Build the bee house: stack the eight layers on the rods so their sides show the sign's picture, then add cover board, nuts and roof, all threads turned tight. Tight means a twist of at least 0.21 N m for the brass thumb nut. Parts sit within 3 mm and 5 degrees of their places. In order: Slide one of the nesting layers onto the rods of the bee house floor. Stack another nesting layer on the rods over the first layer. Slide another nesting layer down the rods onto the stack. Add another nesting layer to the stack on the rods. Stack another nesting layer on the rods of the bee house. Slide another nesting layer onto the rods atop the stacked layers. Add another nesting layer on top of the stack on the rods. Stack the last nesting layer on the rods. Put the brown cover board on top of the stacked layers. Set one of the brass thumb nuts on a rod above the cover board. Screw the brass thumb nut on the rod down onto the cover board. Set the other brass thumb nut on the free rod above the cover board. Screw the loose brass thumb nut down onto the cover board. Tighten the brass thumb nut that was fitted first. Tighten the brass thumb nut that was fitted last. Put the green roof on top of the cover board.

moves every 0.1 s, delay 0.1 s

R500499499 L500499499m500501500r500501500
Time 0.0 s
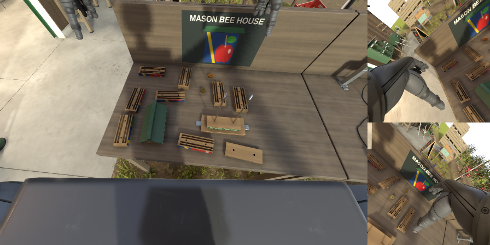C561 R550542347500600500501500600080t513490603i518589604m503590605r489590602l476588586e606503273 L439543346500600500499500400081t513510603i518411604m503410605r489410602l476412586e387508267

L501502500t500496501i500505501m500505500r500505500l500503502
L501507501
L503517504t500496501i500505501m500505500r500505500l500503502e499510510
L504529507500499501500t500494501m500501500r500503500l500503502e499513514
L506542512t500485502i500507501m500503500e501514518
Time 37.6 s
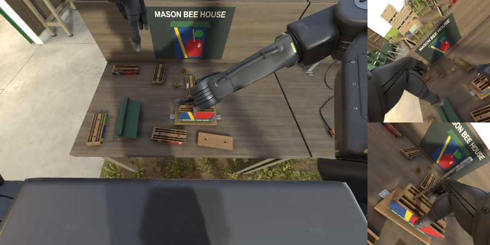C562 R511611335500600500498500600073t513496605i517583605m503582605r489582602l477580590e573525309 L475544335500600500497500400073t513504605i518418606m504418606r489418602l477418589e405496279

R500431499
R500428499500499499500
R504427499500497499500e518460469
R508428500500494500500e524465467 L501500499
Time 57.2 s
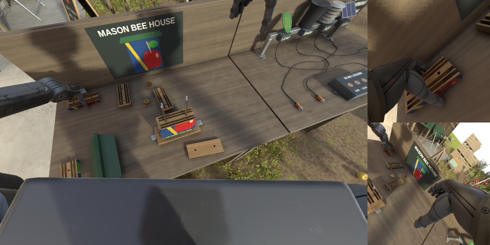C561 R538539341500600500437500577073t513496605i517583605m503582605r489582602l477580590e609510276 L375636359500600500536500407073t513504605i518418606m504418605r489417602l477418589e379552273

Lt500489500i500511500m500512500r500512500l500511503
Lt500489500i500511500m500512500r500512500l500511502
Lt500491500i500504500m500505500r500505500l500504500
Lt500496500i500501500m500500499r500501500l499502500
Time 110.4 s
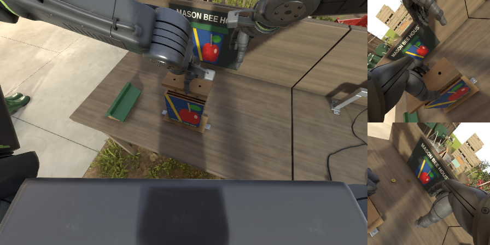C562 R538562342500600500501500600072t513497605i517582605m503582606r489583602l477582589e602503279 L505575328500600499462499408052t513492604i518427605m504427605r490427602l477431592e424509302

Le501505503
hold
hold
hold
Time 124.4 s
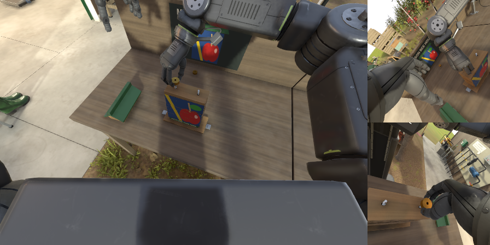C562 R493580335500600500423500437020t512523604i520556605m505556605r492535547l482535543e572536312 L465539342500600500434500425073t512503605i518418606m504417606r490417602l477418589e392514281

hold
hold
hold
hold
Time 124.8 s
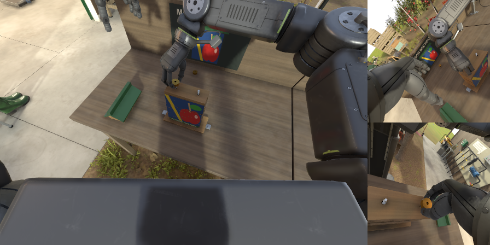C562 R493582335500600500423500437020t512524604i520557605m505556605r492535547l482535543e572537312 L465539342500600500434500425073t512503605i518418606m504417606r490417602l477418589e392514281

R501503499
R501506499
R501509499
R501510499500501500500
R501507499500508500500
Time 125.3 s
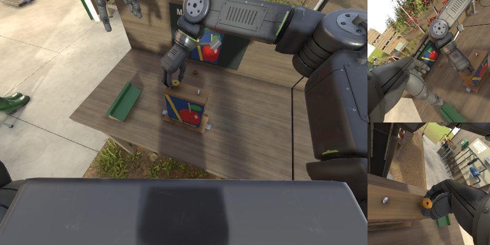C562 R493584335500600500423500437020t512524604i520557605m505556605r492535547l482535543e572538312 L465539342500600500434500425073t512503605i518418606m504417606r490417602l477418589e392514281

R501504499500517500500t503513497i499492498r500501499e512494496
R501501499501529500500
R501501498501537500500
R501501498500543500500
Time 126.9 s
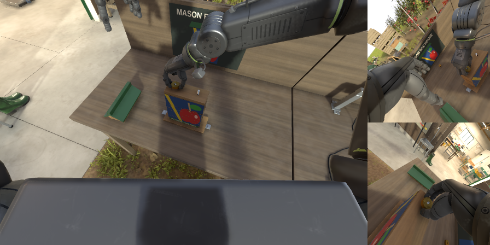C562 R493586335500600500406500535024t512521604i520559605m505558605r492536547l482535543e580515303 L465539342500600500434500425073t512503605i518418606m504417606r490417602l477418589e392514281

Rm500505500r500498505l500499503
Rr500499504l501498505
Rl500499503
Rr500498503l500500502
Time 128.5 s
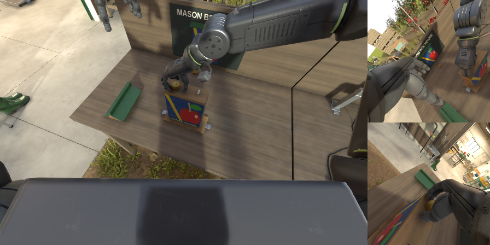C561 R495585332500600501402500522038t513514604i520565605m505566605r492534555l482533550e583518303 L465539342500600500434500425073t512503605i518418606m504417606r490417602l477418589e392514282

R481501527499493500500e477519516
R473500493500494500500i500496500m500499500
R479499464501494500500i500499500
R502498457501494500500
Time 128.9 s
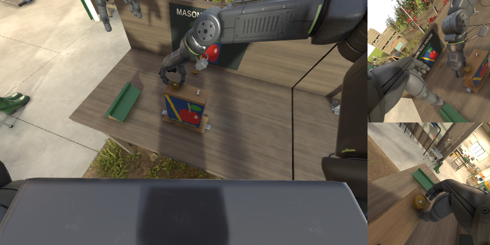C562 R492586339500600499401500516038t513514604i520565605m505564605r492534555l482533550e580524306 L464539342500600500434500425073t512503605i518418606m504417606r490417602l477418589e391514280

R524499470500494500500e526500489
R529499505500494500500t505505500e522514495
R520500536500494500500t502502500e506524505
R496501540499493500500e484523514
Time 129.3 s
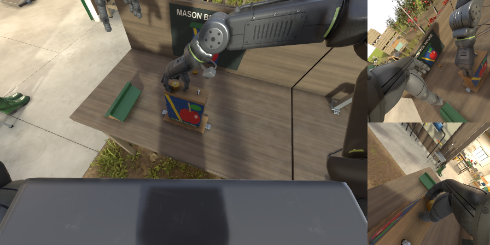C561 R494585331500600501400500509038t512514604i520565605m505564605r492534555l482533550e585523305 L465539342500600500434500425073t512503605i518418606m504417606r490417602l477418589e392514281

R476501524499493500500e471514516
R474500489500494500500i499496500e479501509
R484499461501494500500t499500500i500499500e496491499
R508498458501494501500e517493491
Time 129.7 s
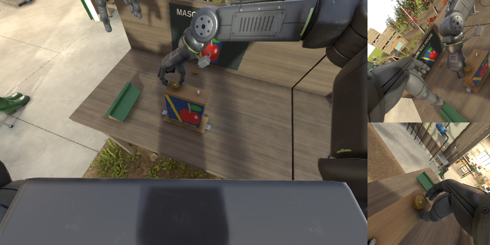C562 R490586337501600499400501501037t513514604i520564605m505565605r492534555l482533550e579528307 L465539342500600500434500425073t512503605i518418606m504417606r490417602l477418589e392514280

R527499473500494501500t503502500e529502488
R527499509500494501500t505505500e517513496
R515500538499494500500t502502500e496521507
R491500539499493500500t501501500e475518515
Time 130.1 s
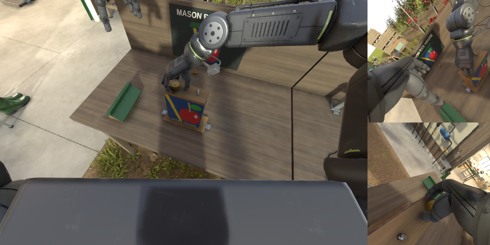C561 R495585333500600501400500495039t513514604i520564605m506567605r492534555l482533550e585527306 L464539342500600500434500425073t512503605i518418606m504417606r490417602l477418589e391514282

R473501520500493500500
R475500486500494500500i499496500
R490499459501494500500i500499500
R514498459501494500500e521493490
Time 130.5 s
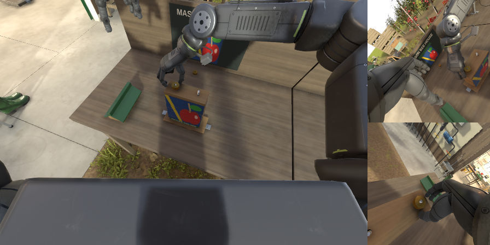C562 R490586337500600499401500488037t513514604i520564605m505565605r492534555l482533550e578531309 L465539342500600500434500425073t512503605i518418606m504417606r490417602l477418589e392514280

R530498477500494500500t503502500
R525499512500494500500t504505500
R510500540499494500500t501501500
R493501538499494500500
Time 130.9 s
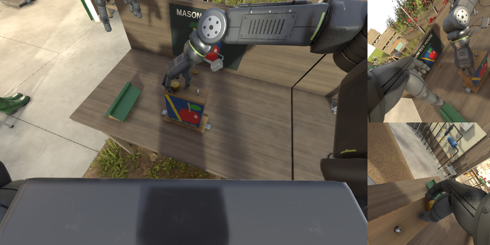C561 R495585332500600501402500482038t512514604i520564605m505565605r492534555l482533550e584530307 L464539342500600500434500425073t512503605i518418606m504417606r490417602l477418589e391514281

R484501520500494500500e475508511
R489500495500494500500e489500504
R497499478501494500500e501496499
R503498477
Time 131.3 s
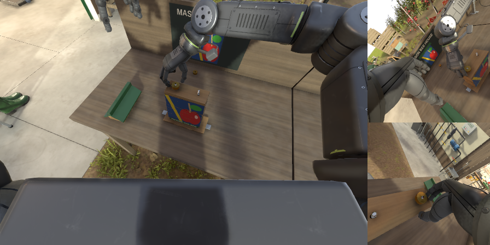C562 R493586338500600499403500475038t513514604i520565605m505564605r492534555l482533550e578534309 L465539342500600500434500425073t512503605i518418606m504417606r490417602l477418589e392514280

hold
hold
hold
R500500499
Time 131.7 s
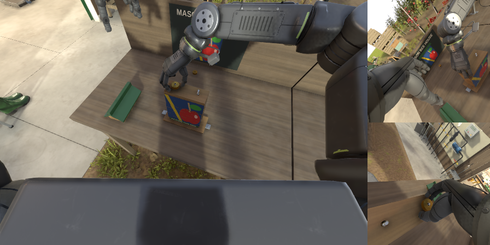C561 R493586335500600500404500472038t513514604i520565605m505564605r492534555l482533550e579533309 L465539342500600500434500425073t512503605i518418606m504417606r490417602l477418589e391514281

hold
hold
hold
R496499509500499500500
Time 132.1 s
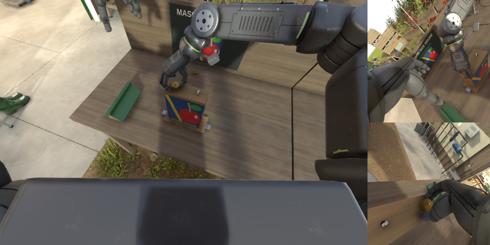C562 R493586334500600500404500472038t513514604i520565605m505564605r492534555l482533550e579533309 L465539342500600500434500425073t512503605i518418606m504417606r490417602l477418589e392514281

R491500518500498500500
R485500517
R484500505500498500500
R493499480500498500500e500495499
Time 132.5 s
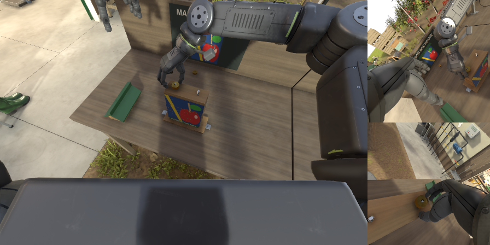C562 R491586338500600500404500471038t513514604i520565605m505564605r492534555l482533550e575535311 L465539342500600500434500425073t512503605i518418606m504417606r490417602l477418589e391514281

R508499461500498501500e519490492
R526499465500498501500e531492488
R536499483500498501500e533502488
R524498515500498500500t506506500e509507498
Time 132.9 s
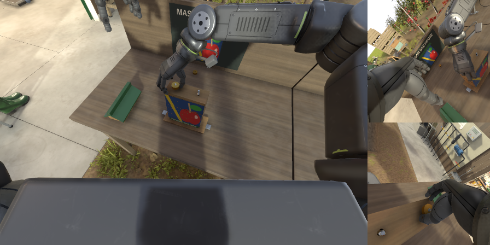C562 R492586330500600500405500468041t511511604i520565605m505564605r492534555l482533550e578532309 L465539342500600500434500425073t512503605i518418606m504417606r490417602l477418589e392514280

R503500540500498500500t501502500
R479500535
R468501513500498500500
R479500480500498500500e489496503
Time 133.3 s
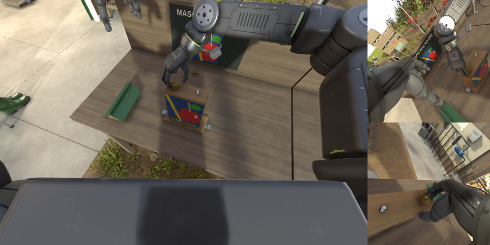C561 R494586339500600500406500466040t513514604i521568605m505566605r492534555l482533550e578535311 L464539342500600500434500425073t512503605i518418606m504417606r490417602l477418589e391514282

R499499457e514491494
R523498463501498500500e529493489
R535499483500498500500e530500489
R523499517500498500500t505505500e506506499
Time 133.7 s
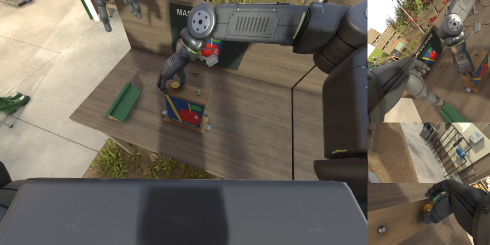C562 R493586330500600500407500464040t511512604i520565605m505565605r492534555l482533550e578533309 L465539342500600500434500425073t512503605i518418606m504417606r490417602l477418589e392514281

R501500540499497500500t501502500
R478501534
R467501512500498500500t499500500
R480500480501498500500e491495502
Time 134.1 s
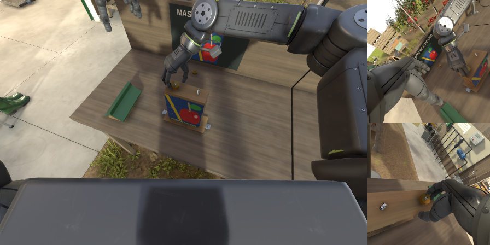C561 R493586339500600499408500462039t513514604i521566605m505565605r492534555l482533550e577536311 L465539342500600500434500425073t512503605i518418606m504417606r490417602l477418589e392514281

R501499458501498500500
R524498463
R535498485500498500500t504502500
R522499518500498500500t505505500
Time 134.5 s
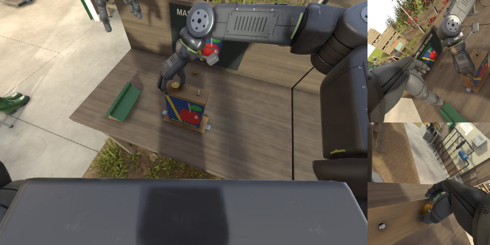C562 R493586330500600500408500460040t510512604i520565605m505565605r492534555l482533550e577534310 L465539342500600500434500425073t512503605i518418606m504417606r490417602l477418589e392514281

R499500541t502502500e477510509
R476501533499498500500t500501500e462506513
R467501510500498500500
R481500479500498500500
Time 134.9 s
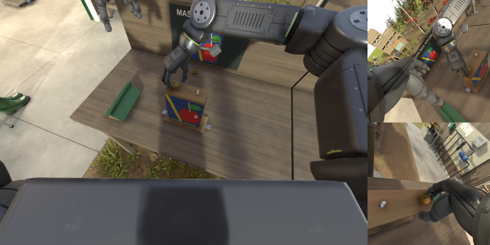C561 R493586339500600500409500458039t513514604i521566605m505565605r492534555l482533550e576536311 L465539342500600500434500425073t512503605i518418606m504417606r490417602l477418589e392514281

R503499458501498500500
R526498465501498500500e532495489
R536499486500498501500t504502500e531499489
R521499519500498500500t505505500
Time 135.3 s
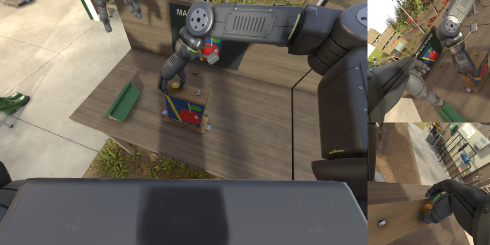C562 R492586331500600500410501456042t509510604i520565605m505565605r492534555l482533550e577535310 L465539342500600500434500425073t512503605i518418606m504417606r490417602l477418589e392514280

R497499541499498500500t501501500
R474500532499498500500
R466501509500498500500
R481500478e494495501
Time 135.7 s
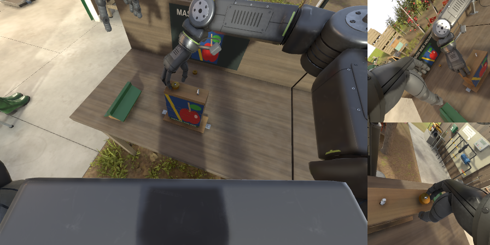C561 R493586340500600499411500454039t513514604i521566605m505565605r492534555l482533550e575537311 L465539342500600500434500425073t512503605i518418606m504417606r490417602l477418589e392514281

R505499458501498500500e520491493
R528498465e534494489
R537499487500498500500e531501490
R520499519500498500500t505505500e503507500
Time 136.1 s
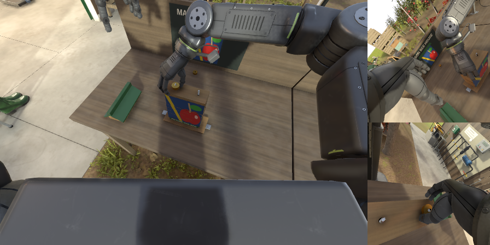C562 R493586330500600501412500452040t511511604i520565605m505565605r492534555l482533550e576535310 L465539342500600500434500425073t512503605i518418606m504417606r490417602l477418589e392514281

R495500540499497500500t501502500e471509510
R473501531e458506513
R466501508500498500500
R483500478501498500500
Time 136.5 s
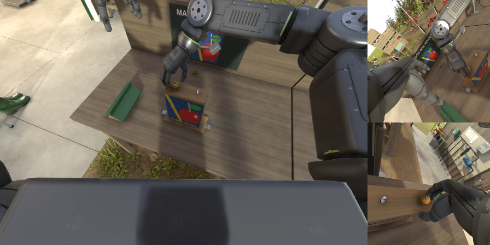C561 R492586339500600499414500449039t513514604i521566605m505565605r492534555l482533550e573537312 L465539342500600500434500425073t512503605i518418606m504417606r490417602l477418589e392514281

R507498458
R529498467501498500500e536497489
R537499489e530501491
R518499520499498500500t505505500e499504501
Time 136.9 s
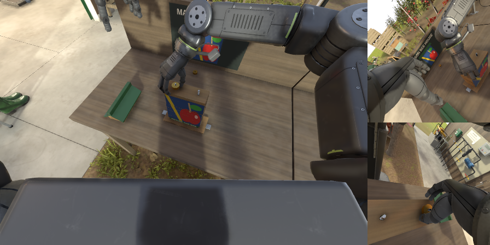C562 R492586331500600501415501448042t509510604i520564605m505565605r492534555l482533550e576535310 L465539342500600500434500425073t512503605i518418606m504417606r490417602l477418589e392514280

R493500540499498500500t501501500e469507510
R471501530499497500500e456507513
R465500506e465501509
R483500476501498500500
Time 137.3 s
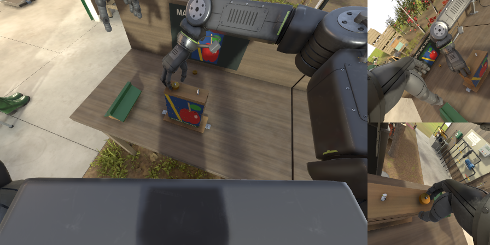C561 R494586339500600499416500446040t513514604i521568605m506566605r492534555l482533550e572537312 L464539342500600500434500425073t512503605i518418606m504417606r490417602l477418589e391514281

R509499458501498500500
R531498468
R538499491500498501500
R518499521500498501500t505505500e498505502
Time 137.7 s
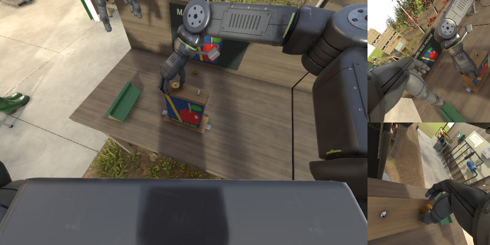C562 R494586330500600500417501444040t511512604i520565605m505565605r492534555l482533550e574536311 L465539342500600500434500425073t512503605i518418606m504417606r490417602l477418589e392514281

R491500540499498500500t501502500e467508510
R470500528499498499500e456505512
R465500505500498499500e465500508
R485500475501498500500e498496500
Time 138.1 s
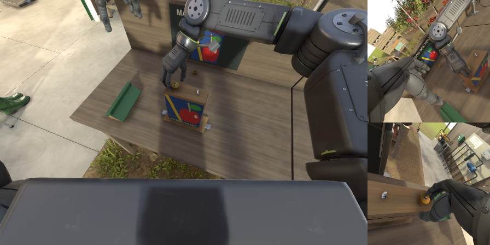C561 R492586339500600499419500442039t513514604i521566605m505565605r492534555l482533550e571538313 L465539342500600500434500425073t512503605i518418606m504417606r490417602l477418589e392514281

R511499459e526493493
R532498470501498501500e537496490
R538499493t504502500
R516499521500498500500t505505500
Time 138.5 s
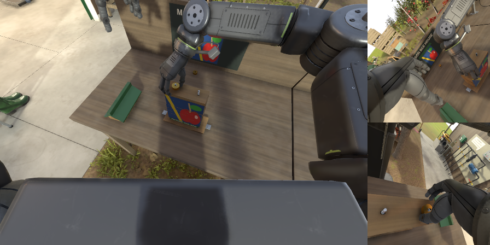C562 R492586331500600500420501441042t509510604i520565605m505565605r492534555l482533550e574536311 L465539342500600500434500425073t512503605i518418606m504417606r490417602l477418589e392514280

R490500539499498500500t501501500
R476500530
R476501511500498500500
R491500490500498500500i498495500e494496501
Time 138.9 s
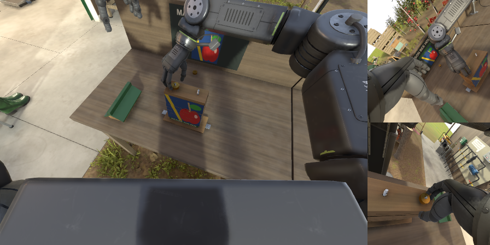C561 R493586340500600499421500439039t513514604i521567605m505565605r492534555l482533550e570538313 L465539342500600500434500425073t512503605i518418606m504417606r490417602l477418589e392514281

R506499478501498500500e512495497
R512498480e514495497
Ri500501500
Ri500501500
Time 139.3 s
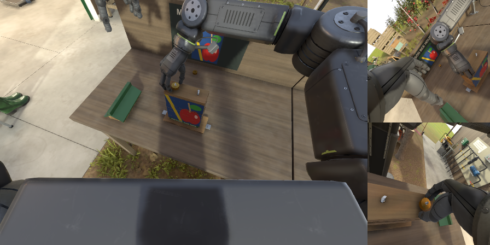C561 R493586335500600500422500437037t513514604i519564605m505564605r492534555l482533550e570537312 L465539342500600500434500425073t512503605i518418606m504417606r490417602l477418589e391514281

R501500498
hold
hold
R500500499t500503500i500497500m500497500
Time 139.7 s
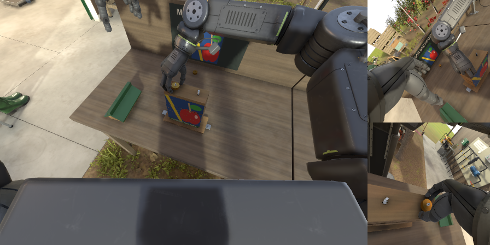C562 R493586334500600500422500437038t513514604i520565605m505564605r492534555l482533550e572537312 L465539342500600500434500425073t512503605i518418606m504417606r490417602l477418589e392514281

R498501501i500498500m500499500
R498502501t501513498i500493499m500494499r500500499l500500499
Rt500504500i500496500m500496500r500500501l500501500
Rt500507500i500491500m500491500
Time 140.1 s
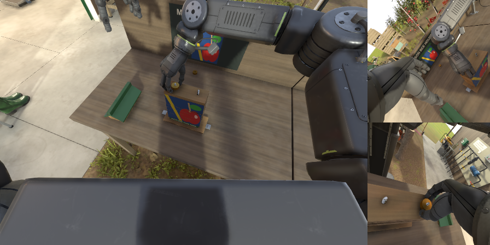C562 R493586335500600500422500437028t513520604i520561605m505561605r492534555l482533550e571537312 L465539342500600500434500425073t512503605i518418606m504417606r490417602l477418589e392514281

Rt500505499i500497500m500499500r500500501
Rt501517495i499492498m500495498r500500498l500500498
Rt502527490i499488496m500492496
Rt503528489i499489496m499490496r500500497
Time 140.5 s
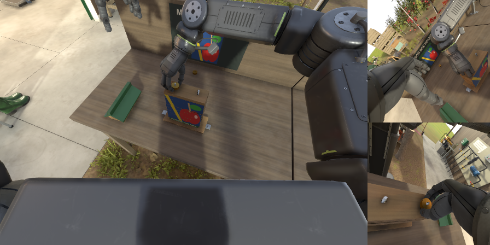C562 R493586335500600500422500437021t513522604i519556605m505556604r492534555l482533549e571537312 L464539342500600500434500425073t512503605i518418606m504417606r490417602l477418589e391514281

R499500498500501500500t503528489i499486496m499489496r500500498l501500498
R499500498500509500500t503528489r500500498
R499500498500521500500r500500498l501500498
R500500498500535500500t503529488r500500498l500500498e524487491
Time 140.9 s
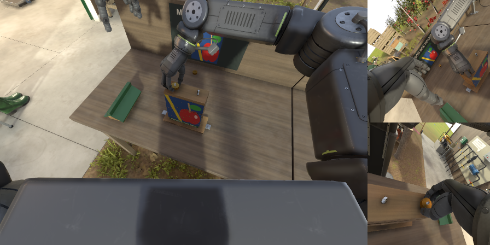C562 R493586335500600500420500440018t512523604i521555605m504553603r492534552l483533547e571537312 L465539342500600500434500425073t512503605i518418606m504417606r490417602l477418589e391514281

R500501498500546500500
R500501498500552500500t507529488i497488496r500500498l500500498
R500500499500554501500e516459484
R499500499500548501500
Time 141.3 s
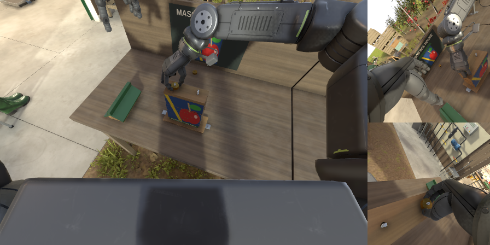C561 R493586335501600500403501476018t509523604i521554605m504554604r492534550l482533545e578532309 L464539342500600500434500425073t512503605i518418606m504417606r490417602l477418589e391514281

R499500499500540502500t509530487r499501498l500501499
R500500499500534501500
R500500499500531501500
R500500499500530500500e477456486
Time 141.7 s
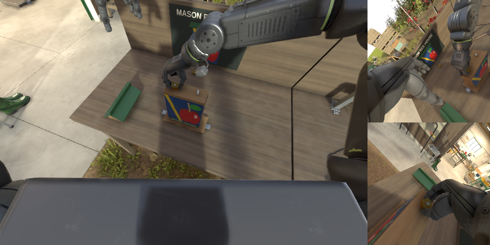C561 R493586335500600500403500526018t509523604i520554605m504554604r491534548l482534543e580518305 L464539342500600500434500425073t512503605i518418606m504417606r490417602l477418589e391514281

R500500499501529500500t510529488r500501499l500501499e477463487
R499500499501529500500e482476492
R499500499501530500500t511530488e489490497
R499500499500537500500
